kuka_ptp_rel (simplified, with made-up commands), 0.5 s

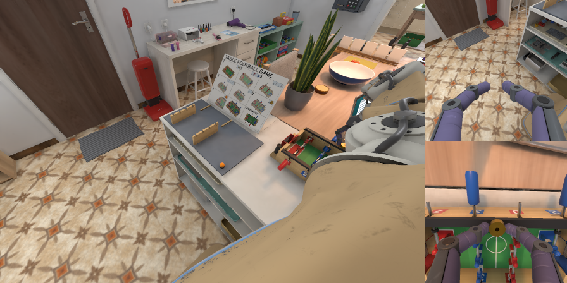R joints 60 85 -125 30 -39 50 -119, 75 -797 102, 0 0 -100, -100 0 0, 20, tips 0 -17 146, 0 20 147. L joints -9 58 22 115 -65 -5 153, 407 381 216, 63 -44 -64, -57 -82 0, 17, tips 0 17 146, 0 -17 146. Torso joints 536. Base. Head -40 48. Camera 77 -52 654, 51 -43 -74, -64 -77 0

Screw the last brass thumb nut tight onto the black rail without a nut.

R: PTP_REL {A1 -9.29, A2 -1.69, A3 9.90, A4 -3.93, A5 -2.64, A6 1.32, A7 45.70}
R: GRIP(4.9)
R: SET_thumb({thumb_x 0.0, thumb_y 1.0, thumb_z -0.2})
R: SET_index({index_x 0.0, index_y -2.8, index_z -1.5})
L: GRIP(17.4)
